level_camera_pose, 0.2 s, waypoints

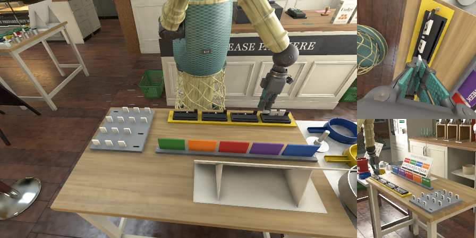R 378 528 618, -9 99 -11, -11 -12 -99, 5. Base. Camera 1408, -4 69 72, 100 6 0
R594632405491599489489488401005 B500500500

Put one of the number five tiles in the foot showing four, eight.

R594634404491599489490488401000 B500500501
